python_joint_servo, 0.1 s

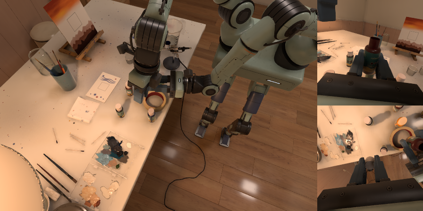R joints 46 22 49 86 -47 65 -72, 419 -364 205, 16 -13 -98, -98 11 -17, 22. L joints -57 71 -18 95 157 66 7, 312 -379 132, 35 -94 0, -94 -35 0, 30. Torso joints 273. Camera 708 -182 713, -47 -20 -86, -39 92 0
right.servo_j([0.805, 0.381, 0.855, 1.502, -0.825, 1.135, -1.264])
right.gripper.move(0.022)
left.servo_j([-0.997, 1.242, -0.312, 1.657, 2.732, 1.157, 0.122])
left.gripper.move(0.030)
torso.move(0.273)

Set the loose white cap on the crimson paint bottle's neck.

right.servo_j([1.105, 0.167, 1.022, 1.763, -0.727, 0.948, -1.829])
right.gripper.move(0.015)
left.servo_j([-0.997, 1.243, -0.312, 1.658, 2.733, 1.158, 0.121])
left.gripper.move(0.024)
